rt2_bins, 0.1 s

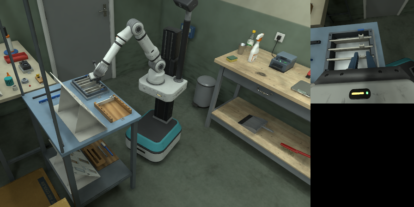R 472 -323 59, -18 -65 -74, -96 26 0, 23. Base. Camera 1565 912 1071, -68 -41 -60, -56 83 7

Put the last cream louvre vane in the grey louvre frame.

0 128 128 132 128 128 128 185 128 128 128
